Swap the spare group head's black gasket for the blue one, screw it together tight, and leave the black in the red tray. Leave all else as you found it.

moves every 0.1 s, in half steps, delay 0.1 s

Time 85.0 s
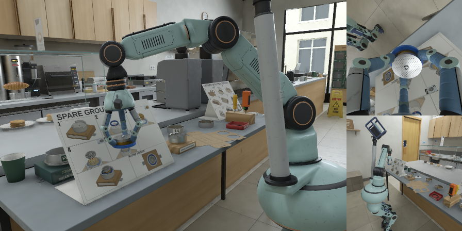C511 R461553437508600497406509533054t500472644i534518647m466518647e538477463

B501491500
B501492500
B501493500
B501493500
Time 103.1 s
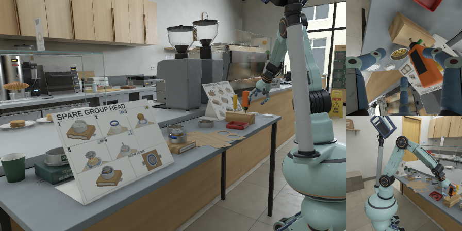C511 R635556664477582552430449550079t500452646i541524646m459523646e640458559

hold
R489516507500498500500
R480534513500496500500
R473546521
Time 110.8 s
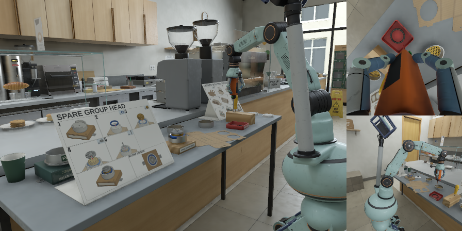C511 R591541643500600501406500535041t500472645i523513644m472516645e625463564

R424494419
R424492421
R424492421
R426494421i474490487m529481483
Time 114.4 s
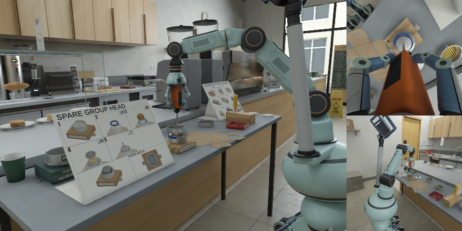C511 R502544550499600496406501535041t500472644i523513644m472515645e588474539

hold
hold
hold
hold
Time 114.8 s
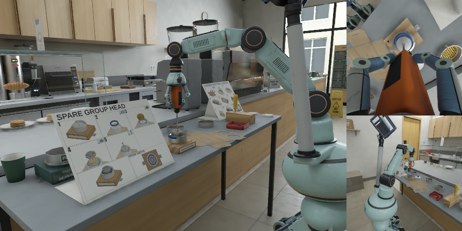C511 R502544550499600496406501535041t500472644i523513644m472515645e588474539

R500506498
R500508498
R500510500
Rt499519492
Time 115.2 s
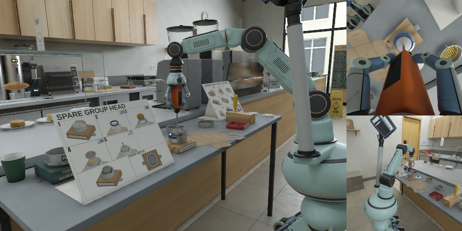C511 R502544550499600496406500535041t500472644i523513644m472515645e588474539

hold
hold
R498510498
hold
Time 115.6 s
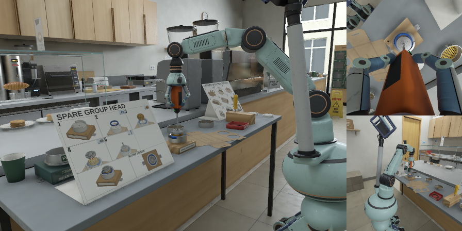C511 R502544550499600496406501535041t500472644i523513644m472515645e588474539

hold
R500510500
hold
hold
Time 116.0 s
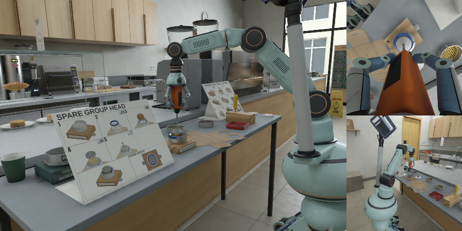C511 R502544550499600496406501535041t500472644i523513644m472516645e588474539

hold
R498510498
Rt499519492i476490488m532482482
hold
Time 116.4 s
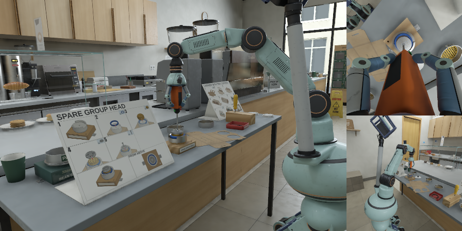C511 R502545550499600496406501535041t500472644i523513644m472515645e588474539

R500510500
hold
hold
R498510498
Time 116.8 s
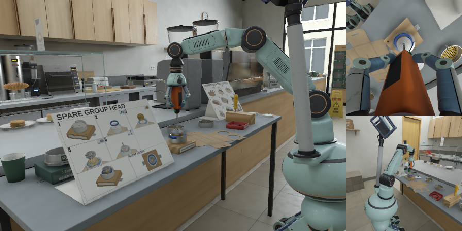C511 R502545550499600496406500535041t500472644i523513644m472516645e588474539

R498510498
hold
hold
R500510500
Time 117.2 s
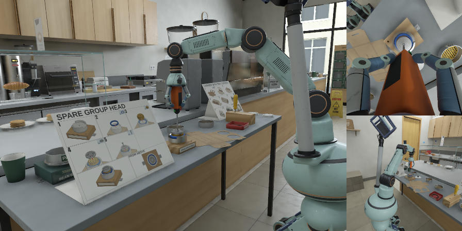C511 R502545550499600496406501535041t500472644i523513644m472516645e588474539

hold
hold
R498510498
hold
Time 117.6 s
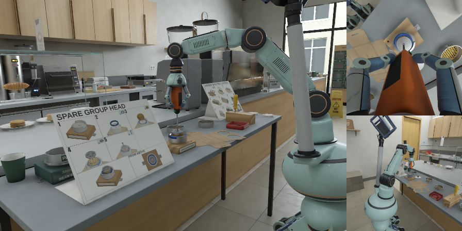C511 R502545550499600496406500535041t500472644i523513644m472516645e588474539

hold
hold
R500510500
hold
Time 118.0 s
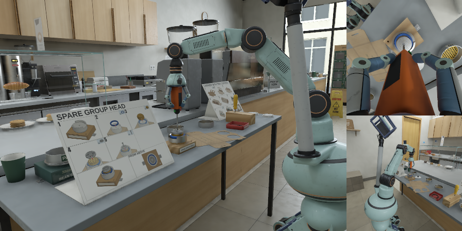C511 R502545550499600496406501534041t500472644i523513644m473516645e587474539

Rt499518492m532481480
hold
Rt499518492i474494488m530479480
Ri472497488m528476481
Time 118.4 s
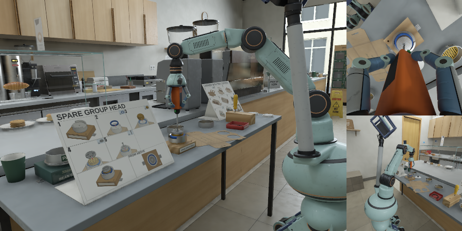C511 R502545550499600496406501533041t500472644i526508644m477520644e587474539

R498510498i471500488m526474481
Ri470503489m524471481
hold
R498510498i469505489m522470482
hold
Ri469507488m521469482
Rm520468483
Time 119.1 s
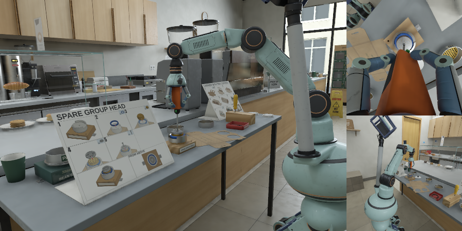C511 R502545550500600496405501532041t500472644i527506644m478521644e587475539

Ri468508488m519468483
Ri468509488m518467483
R498504498498500500500
R498496498498488500500i468511488m518466482
R498484500500488500500
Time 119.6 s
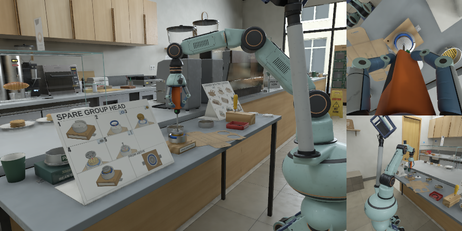C511 R502545550500600496404501528041t500472644i526508644m476520645e587475539

R500470500
R512460514t500520491i474490486m527481484
R530450532
R553450556500510502500
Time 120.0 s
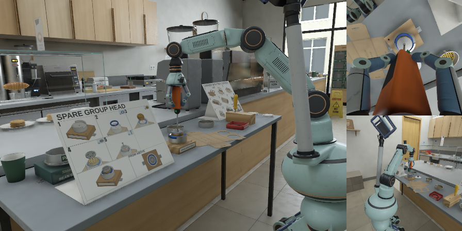C511 R503543551500600496403501523041t500473645i523511644m473518646e588474539

R567482570500510500500
R569502576500508498500
R570502578502506498500
R575500577502506498500
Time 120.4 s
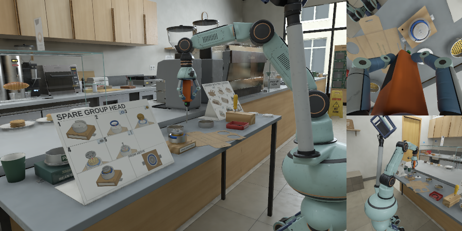C511 R516538565499600496404501528041t500473644i523510644m473518646e599467543

R577500577502506498500i476490487m529480483
R572500578500506500500
R570500578500506498500
R572500578502506498500
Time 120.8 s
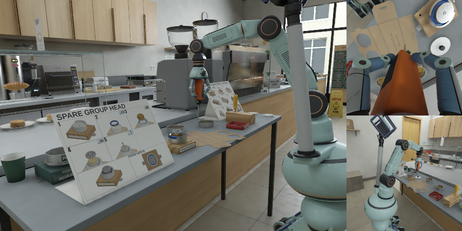C511 R534539584499600496406500533041t500473644i523510644m473518646e609462547

R573500576502506498500
R573500576502506498500
R572500578502508498500
R573502576
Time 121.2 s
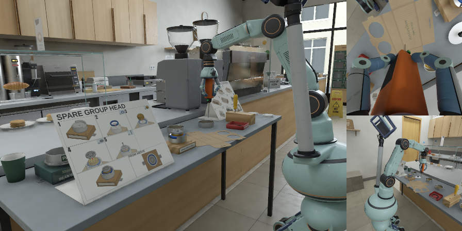C511 R550539601499600497407500538041t500473644i523510644m473518646e616460550

R571500576502506500500
R570500578502506500500
R573500576502506498500
R573500576502506498500
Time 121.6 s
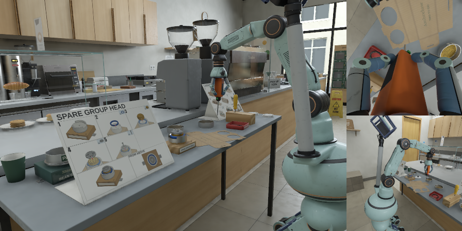C511 R566540617499600497409500542041t500473644i523510644m473518646e621460553

R571502576502506498500
R572502578502506498500
R572500578502506498500
R571500576500506500500
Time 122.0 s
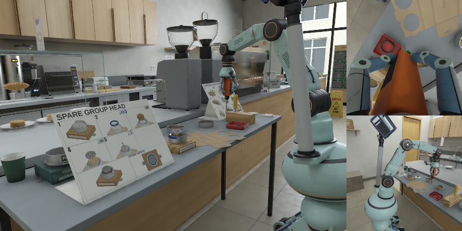C511 R582540634499600498411500546041t500473644i523510644m473518646e623462560

R571500576502506500500
R573502576502506498500
R573502576502506498500
R572502578502506498500
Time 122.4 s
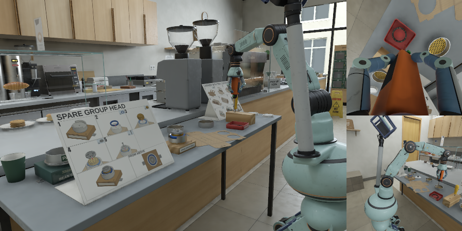C511 R596541649499600498413500549041t500473644i523510644m473518646e626466569

R573502576502506498500
R571502576502508500500
R571502576502508500500
R560508565
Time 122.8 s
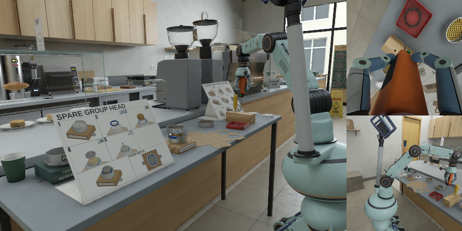C511 R614541668499600499416500554041t500473644i523510644m473518646e630474582

R544516548502504498500
R525514527t500520491i476491488
R509504509
R502498500
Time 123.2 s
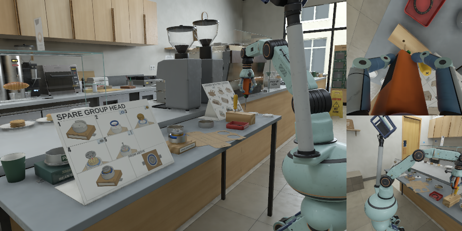C511 R622544677500600500417500556041t500473644i523510644m473518646e633482591

hold
hold
R499506496498500498500
R495516491497500494500
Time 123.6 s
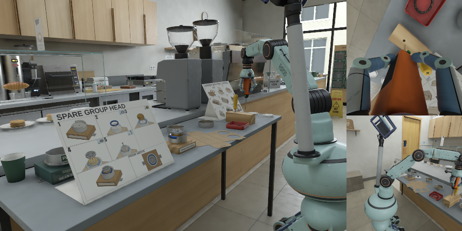C511 R622544677500600500417500556041t500473644i523510644m473518646e633482591

R493522491495500493500
R497520496497500496500
R498518498
R500518498
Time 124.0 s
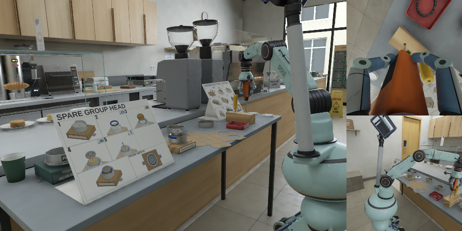C511 R621549676504600497418505556041t500473644i523510644m473518646e632483592

R500512500
hold
hold
hold
R500518498
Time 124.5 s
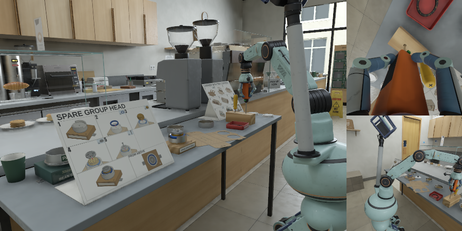C511 R621551676504600497418505556041t500473644i523510644m473518646e632483592

R500540498
R500550498
R500548500
R500538500
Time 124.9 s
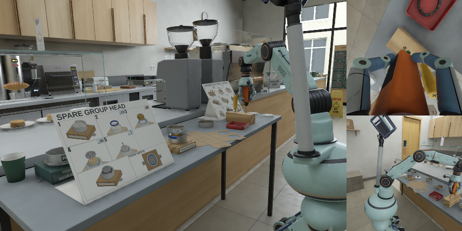C511 R622559676504600497418505556041t500473644i523510644m473518646e631484592

R500526498t500515494i482493492m523484489
R500512498t500505498i493498498m508494497
Rt500499500i501500500m499500500
R500500500t500497500i502501500m498501500
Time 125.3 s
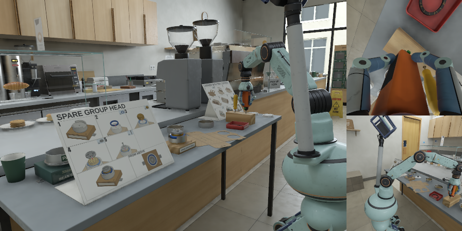C511 R621565676504600498417505556042t500472645i524511644m473519646e631485593

Rt500495500i504502500m496502500
Rt500490501i510508501m492503500
Rt500490501i510508501m492502500
Rt500493501i507507501m496500500
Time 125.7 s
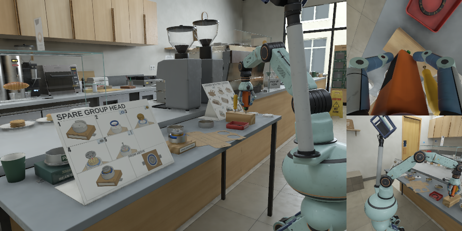C511 R621565676504600497417505556052t500466645i528513645m468521646e631485593

Rt500497501i503504501
Ri501502501
hold
hold
R500478500
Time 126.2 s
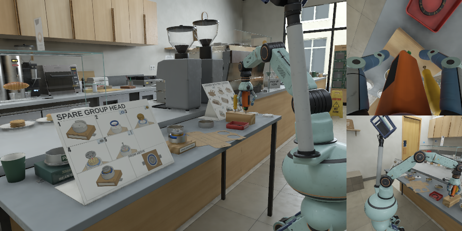C511 R621565676504600497417505556066t500459646i535520646m464521646e631485593

R500452500
R500430500
R500416500
R500408500
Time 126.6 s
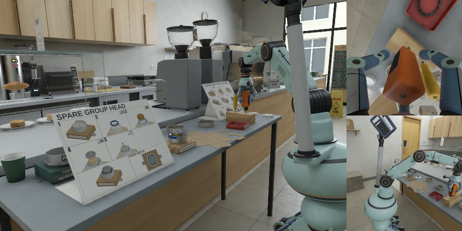C511 R621556676504600498418505556066t500459646i535520646m464521646e632484592

R504408497
R525420481
R547438464
R554460457
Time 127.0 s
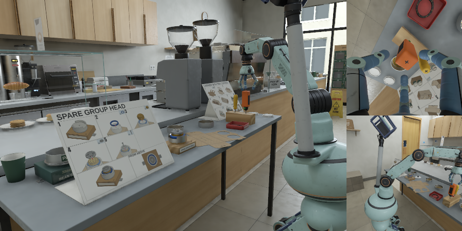C511 R624537674504600498418504556066t500459646i535520646m464521646e633480590

R545482462
R525494479
R509498493
hold
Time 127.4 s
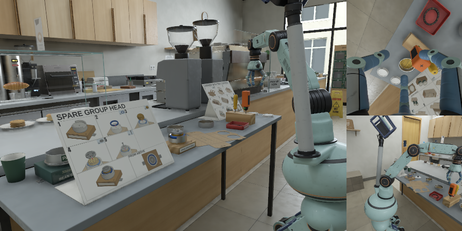C511 R633531666503600498418504556066t500459646i535520646m464521646e637472581

hold
hold
hold
hold
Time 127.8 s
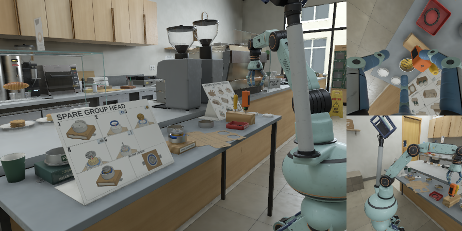C511 R633531666504600497418505556066t500459646i535520646m464521646e637472581

hold
hold
hold
hold
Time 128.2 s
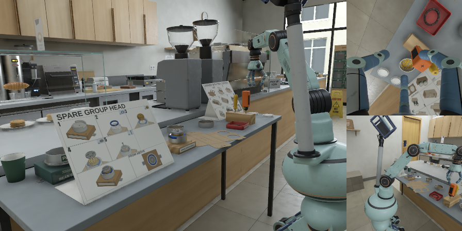C511 R633531666504600497418505556066t500459646i535520646m464521646e637472581

done
